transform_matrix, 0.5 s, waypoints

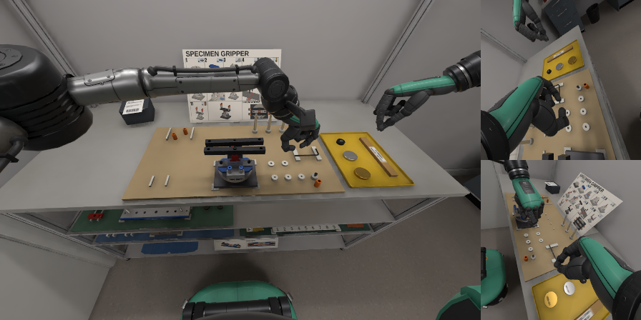R 475 -397 205, -24 24 -94, 71 70 0, 0, tips 10 46 123, 21 48 123, 6 44 68, -10 41 60, -22 41 54. L 457 -176 148, 0 -1 -100, -30 95 -1, 6, tips 18 -32 106, 18 -62 108, 6 -44 74, -10 -40 65, -21 -39 60. Base. Head -3 40. Camera 146 -4 457, 67 -4 -74, -5 -100 1
right matrix: -0.663 0.711 -0.236 0.475 0.668 0.704 0.242 -0.397 0.338 0.002 -0.941 0.205; gripper: 0.000; thumb: 0.010 0.046 0.123; index: 0.021 0.048 0.123; middle: 0.006 0.044 0.068; ring: -0.010 0.041 0.060; little: -0.022 0.041 0.054
left matrix: -0.953 -0.303 0.002 0.457 -0.303 0.953 -0.008 -0.176 0.001 -0.009 -1.000 0.148; gripper: 0.006; thumb: 0.018 -0.032 0.106; index: 0.018 -0.062 0.108; middle: 0.006 -0.044 0.074; ring: -0.010 -0.040 0.065; little: -0.021 -0.039 0.060
base: 0.000 0.000 0.000
head: -0.052 0.696

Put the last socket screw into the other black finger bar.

right matrix: -0.662 0.711 -0.237 0.475 0.668 0.703 0.243 -0.397 0.339 0.003 -0.941 0.205; thumb: 0.011 0.046 0.123; middle: 0.006 0.044 0.067; little: -0.021 0.041 0.054
left matrix: -1.000 0.007 0.005 0.454 0.007 0.999 -0.034 -0.275 -0.006 -0.033 -0.999 0.060; little: -0.022 -0.039 0.060
